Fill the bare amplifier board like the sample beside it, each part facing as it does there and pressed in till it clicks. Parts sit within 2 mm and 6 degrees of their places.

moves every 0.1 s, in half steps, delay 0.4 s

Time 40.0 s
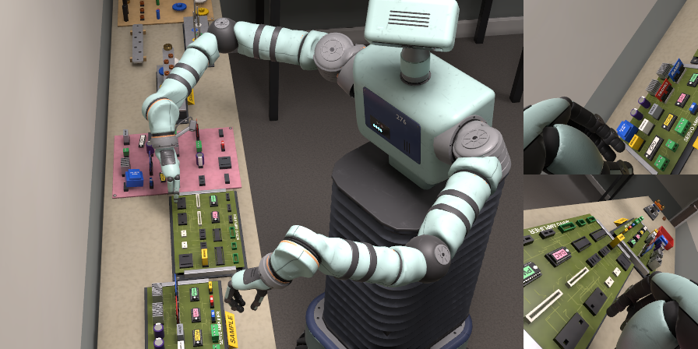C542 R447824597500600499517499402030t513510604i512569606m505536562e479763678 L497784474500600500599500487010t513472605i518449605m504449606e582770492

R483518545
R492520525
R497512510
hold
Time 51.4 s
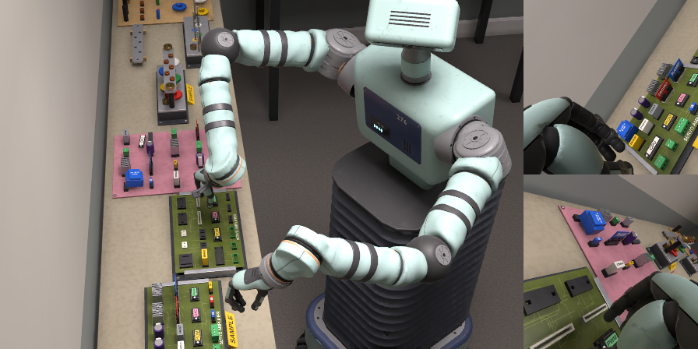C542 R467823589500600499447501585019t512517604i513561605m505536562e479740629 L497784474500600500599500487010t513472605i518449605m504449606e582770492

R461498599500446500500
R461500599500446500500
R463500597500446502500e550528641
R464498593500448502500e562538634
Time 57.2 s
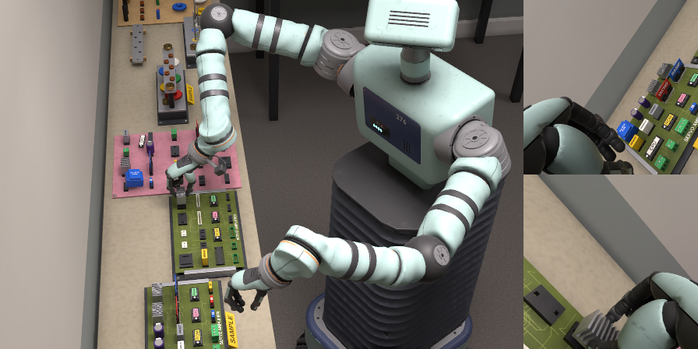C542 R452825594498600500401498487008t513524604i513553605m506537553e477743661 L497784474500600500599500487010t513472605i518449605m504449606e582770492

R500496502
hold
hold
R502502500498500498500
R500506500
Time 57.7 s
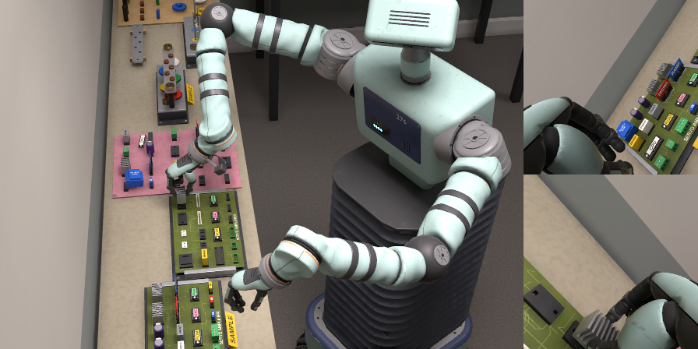C542 R452825594498600500401498487008t513524604i513553605m506537553e477743662 L497784474500600500599500487010t513472605i518449605m504449606e582770492

R500506502498500498500
R502506502
R502506502
R502506500
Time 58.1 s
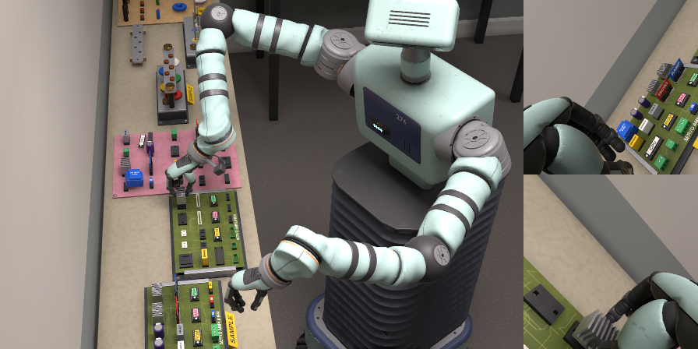C542 R452826594499600499401498487008t513524604i513553605m506537553e477743662 L497784474500600500599500487010t513472605i518449605m504449606e582770492

hold
hold
R502498502
hold
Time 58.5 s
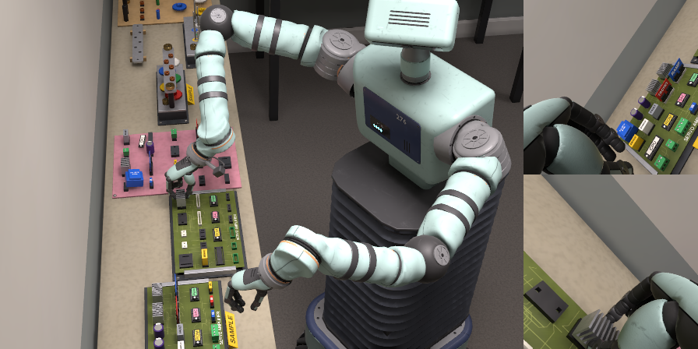C542 R452828594499600499401499487008t513524604i513553605m506537553e476744662 L497784474500600500599500487010t513472605i518449605m504449606e582770492

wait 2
Rt500507498i501493498
Rt500499500i500499500
Ri500501500
Rt500499500i500501500
Rt500498500i500502500
Rt500497500i500503500
Rt500497500i500503500
Rt500498500i500503500m500499503
Rm500499506
Rm500499506
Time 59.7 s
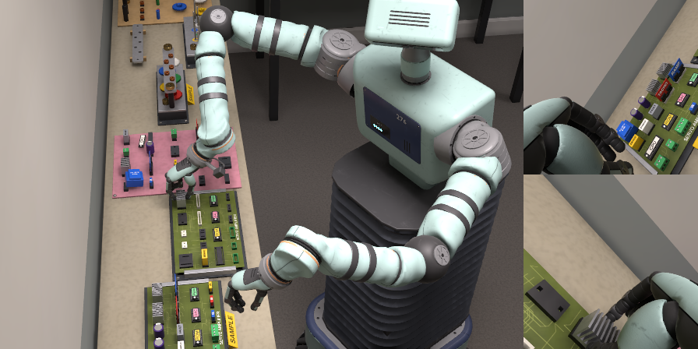C542 R452828594499600499401499487012t512521604i513556605m506537553e476745662 L497784474500600500599500487010t513472605i518449605m504449606e582770492

R502486500m500500505
R502468500m500500502
R502466502m500500502
R502480502502500500500m500500502
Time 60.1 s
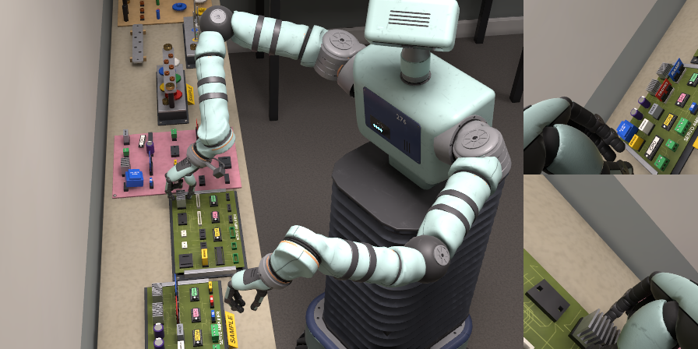C542 R452828594499600499401499487016t512519604i513559605m506536557e476745662 L497784474500600500599500487010t513472605i518449605m504449606e582770492

R502492502504500498500
hold
hold
hold
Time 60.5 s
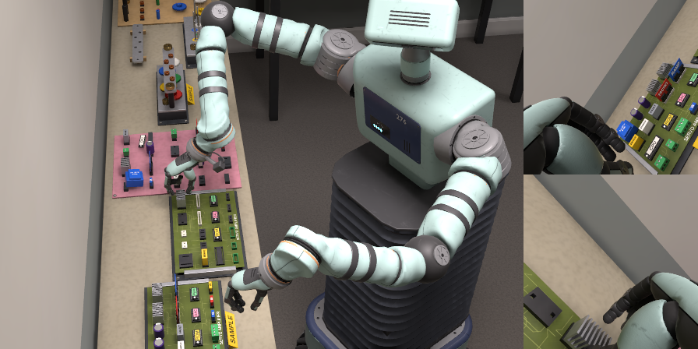C542 R452823594499600499401499487016t512519604i513559606m506536560e477742663 L497784474500600500599500487010t513472605i518449605m504449606e582770492

Rt500505500i500494500
hold
Rt500505500i500494500
Rt500504500i500494500
Rt500504500i501494500
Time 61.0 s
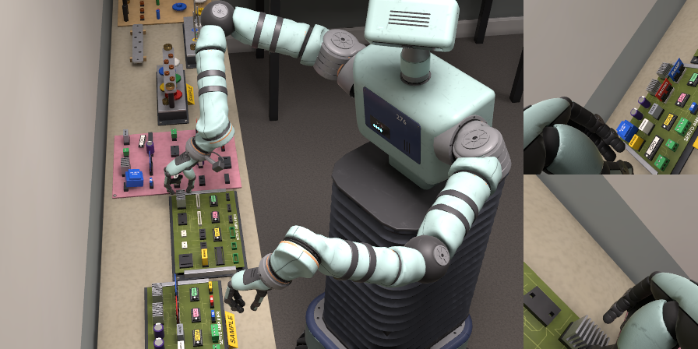C542 R452823594500600500401500487016t512519604i513559606m506536562e477742663 L497784474500600500599500487010t513472605i518449605m504449606e582770492

Rt500504500
Rt500504500
Rt500501500i500498500
Rt501504499i501494498
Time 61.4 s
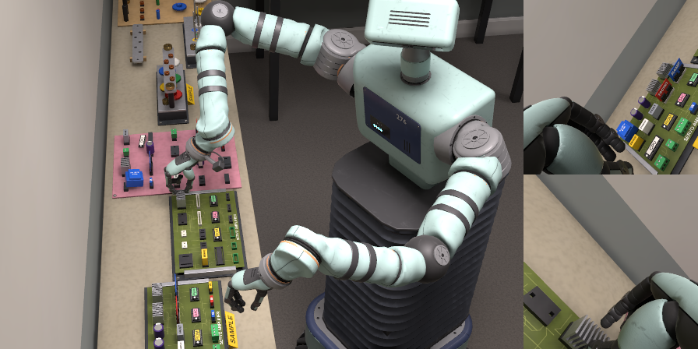C542 R452823594500600500401500487007t512525604i513553606m506536562e477742663 L497784474500600500599500487010t513472605i518449605m504449606e582770492

Rt500502500i500499500
R502500500i500501500
R502504500
R502510502
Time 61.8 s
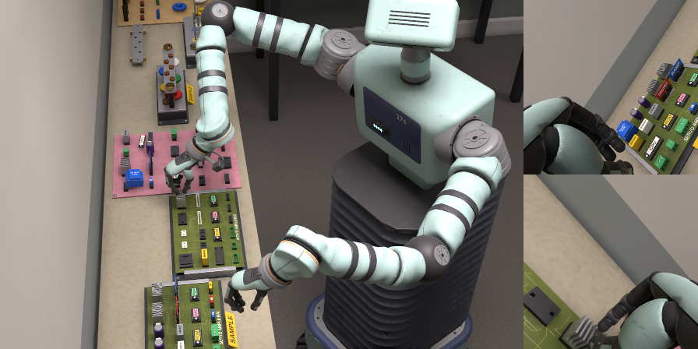C542 R452823594500600500401500487001t513529604i514548606m506536562e477742663 L497784474500600500599500487010t513472605i518449605m504449606e582770492

R502514502
R502520502
R502526502i499502501
R500528502
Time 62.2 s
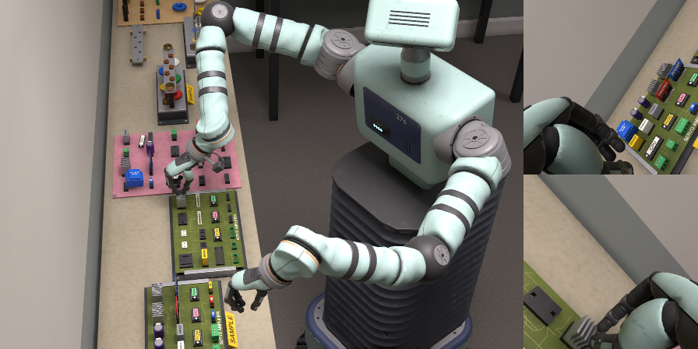C542 R452824594500600500401500487000t513531604i514547605m506536562e477742662 L497784474500600500599500487010t513472605i518449605m504449606e582770492

R500526504
Rt500501500i499503501
hold
Ri499504501
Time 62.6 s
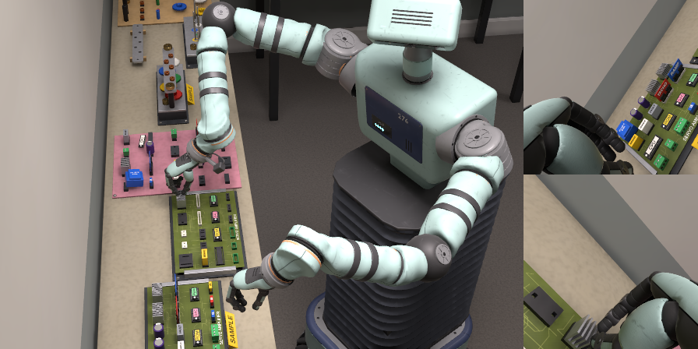C542 R452824594499600499401499487000t512531604i514547605m506536562e477743662 L498783474500600500599500487010t513472605i518449605m504449606e581770492

R502516504t501499500i499506501
R502500504i499507501
R491488511t501494500i499511500
R472482526t500489500i499518500
R455480545t500488500
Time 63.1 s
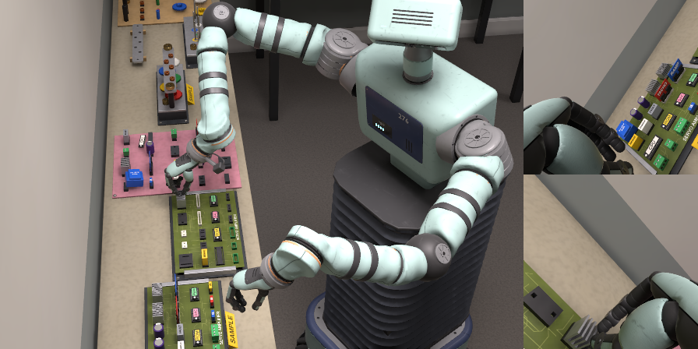C542 R452824594499600499401499488000t512531604i514546605m506536562e477743662 L497784474500600500599500487010t513472605i518449605m504449606e581770492

R438486561i500506500
R427494567
R421498570i500498500e511504535
R421498568e508502524
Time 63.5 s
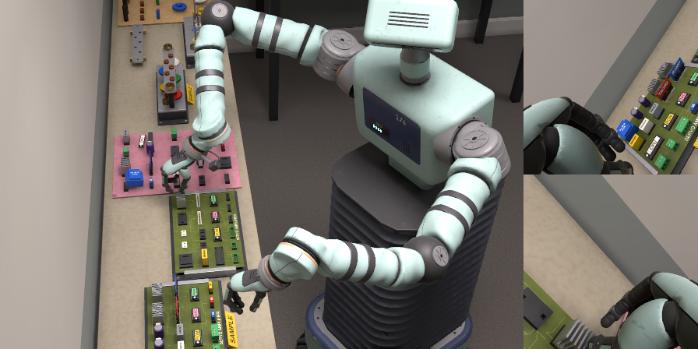C542 R450823595500600500401500487005t513528604i513554605m506536562e478742665 L496784474500600500599500487010t513472605i518449605m504449606e581770492

R422498566
R430500561
R442502554
R455504541
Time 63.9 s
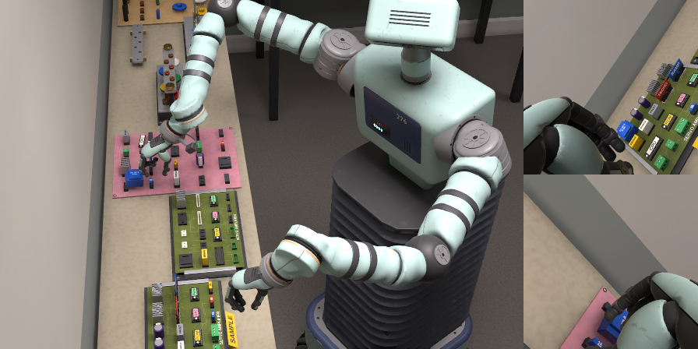C542 R433822610501600500401501487019t513517604i513563605m506536562e481742676 L497784474500600500599500487010t513472605i518449605m504449606e582770492

R466506528
R481506517500500502500
hold
R502498500
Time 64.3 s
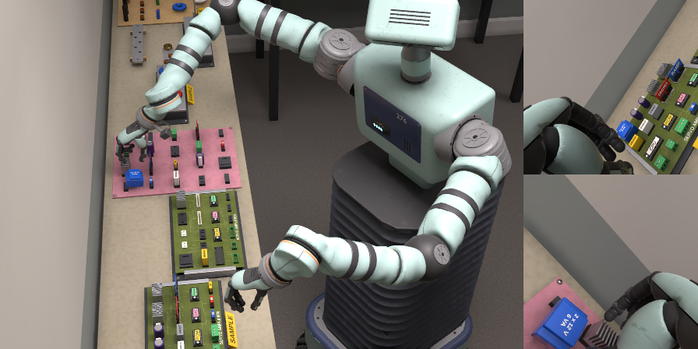C542 R419822623501600500401501487019t513517604i513562605m506536562e482743679 L497784474500600500599500487010t513472605i518449605m504449606e582770492

hold
hold
hold
hold
